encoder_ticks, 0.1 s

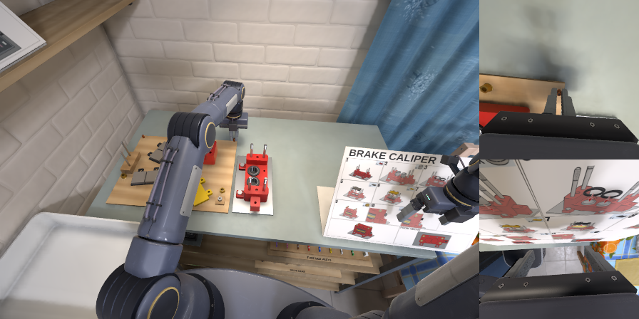R joints -24 20 -62 102 1 56 -42, 383 -419 962, 0 0 -100, 12 -99 0, 100. L joints -8 71 -15 35 -6 76 13, 680 169 862, 0 0 -100, 14 -99 0, 8. Torso joints 492. Base. Head 12 50. Camera 49 15 1501, 62 13 -77, 20 -98 0
1780,2276,1348,3204,2063,2689,1568,100,1953,2856,1878,2445,1978,2912,2195,8,492,0,0,2048,2180,2620

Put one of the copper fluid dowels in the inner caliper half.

1780,2275,1347,3205,2063,2689,1568,100,1919,2796,1892,2509,1960,2918,2116,0,492,0,0,2048,2181,2620
